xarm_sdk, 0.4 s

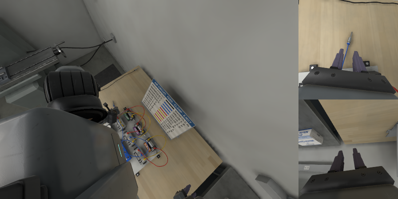R 299 -276 216, 68 1 -73, -18 97 -16, 31. L -5 409 61, -2 57 -82, 100 5 1, 31. Base. Head 68 69. Camera 181 52 965, 14 34 -93, 93 -37 0
right.set_servo_cartesian([299.2, -276.5, 215.7, -167.9, 41.7, -161.4])
right.set_gripper_position(277)
left.set_servo_cartesian([-4.9, 408.9, 60.6, 179.6, -35.1, 93.1])
left.set_gripper_position(277)
base.move(0.0, 0.0, 0.0)
head.move(68.0, 68.8)

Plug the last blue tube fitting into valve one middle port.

right.set_servo_cartesian([299.2, -276.4, 215.7, -167.9, 41.7, -161.4])
left.set_servo_cartesian([-8.0, 431.5, 49.4, 179.9, -41.1, 92.6])
base.move(0.1, 0.2, 0.0)
head.move(67.9, 68.8)
